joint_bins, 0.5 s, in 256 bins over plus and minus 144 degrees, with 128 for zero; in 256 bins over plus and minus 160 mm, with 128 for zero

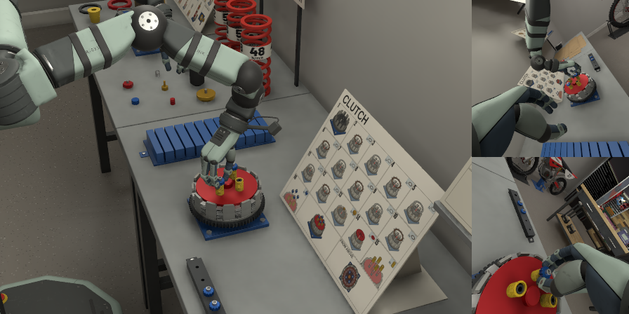R joints 106 -14 -41 65 -70 -68 -155, 473 -261 118, 0 0 -100, -91 -41 0, 16, tips 12 25 104, 20 54 106, 5 54 105, -9 34 55. L joints 139 28 30 117 -6 -11 -54, 458 30 253, -5 -26 -97, -51 84 -20, 29, tips 13 -18 105, 20 -60 105, 5 -60 106, -8 -34 55. Torso joints 699. Base. Camera 95 -1469 1054, 27 78 -57, 94 -33 -1

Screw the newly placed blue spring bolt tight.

132 151 155 128 144 120 156 2 129 132 127 128 127 128 128 127 128 128 128 126 128 128 128 128 128 128 128 92 128 128 128 128 128 128 128 128 128 128 128 128 128 128 128 128
